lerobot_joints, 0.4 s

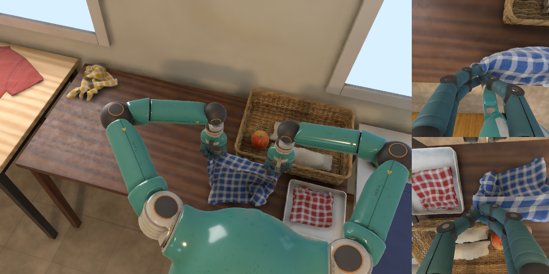R joints 106 46 -88 108 98 -76 -7, 408 -49 939, -1 0 -100, 0 100 0, 0, tips 0 -7 145, 12 6 146, -12 4 147. L joints 96 69 -79 120 -84 81 -21, 401 184 955, -1 -1 -100, -2 -100 1, 0, tips 0 9 146, 12 -5 147, -12 -5 147. Torso joints 468. Base. Camera -289 40 2050, 56 14 -81, 26 -96 2
{"right_j1.pos": 106.4, "right_j2.pos": 45.7, "right_j3.pos": -88.1, "right_j4.pos": 108.1, "right_j5.pos": 97.9, "right_j6.pos": -76.1, "right_j7.pos": -6.9, "right_grip.pos": 0, "right_thumb_x.pos": 0.0, "right_thumb_y.pos": -7.1, "right_thumb_z.pos": 144.9, "right_index_x.pos": 11.5, "right_index_y.pos": 6.2, "right_index_z.pos": 146.3, "right_middle_x.pos": -11.5, "right_middle_y.pos": 4.3, "right_middle_z.pos": 146.7, "left_j1.pos": 95.9, "left_j2.pos": 69.3, "left_j3.pos": -79.0, "left_j4.pos": 119.6, "left_j5.pos": -83.7, "left_j6.pos": 81.3, "left_j7.pos": -20.8, "left_grip.pos": 0, "left_thumb_x.pos": 0.0, "left_thumb_y.pos": 8.6, "left_thumb_z.pos": 145.6, "left_index_x.pos": 11.5, "left_index_y.pos": -4.8, "left_index_z.pos": 146.8, "left_middle_x.pos": -11.5, "left_middle_y.pos": -5.0, "left_middle_z.pos": 146.6, "t1.pos": 468.1, "forward.pos": 0.0, "left.pos": 0.0, "turn_left.pos": 0.0}

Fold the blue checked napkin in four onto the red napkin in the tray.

{"right_j1.pos": 104.8, "right_j2.pos": 43.5, "right_j3.pos": -88.1, "right_j4.pos": 99.3, "right_j5.pos": 97.8, "right_j6.pos": -76.8, "right_j7.pos": -13.7, "right_grip.pos": 0, "right_thumb_x.pos": 0.0, "right_thumb_y.pos": -2.2, "right_thumb_z.pos": 142.8, "right_index_x.pos": 11.5, "right_index_y.pos": 1.0, "right_index_z.pos": 144.2, "right_middle_x.pos": -11.5, "right_middle_y.pos": -0.8, "right_middle_z.pos": 144.5, "left_j1.pos": 95.1, "left_j2.pos": 65.5, "left_j3.pos": -79.2, "left_j4.pos": 110.3, "left_j5.pos": -84.5, "left_j6.pos": 81.8, "left_j7.pos": -26.4, "left_grip.pos": 0, "left_thumb_x.pos": 0.0, "left_thumb_y.pos": 0.9, "left_thumb_z.pos": 142.3, "left_index_x.pos": 11.5, "left_index_y.pos": 0.4, "left_index_z.pos": 144.5, "left_middle_x.pos": -11.5, "left_middle_y.pos": -0.1, "left_middle_z.pos": 144.6, "t1.pos": 468.1, "forward.pos": 0.2, "left.pos": 0.2, "turn_left.pos": 0.0}
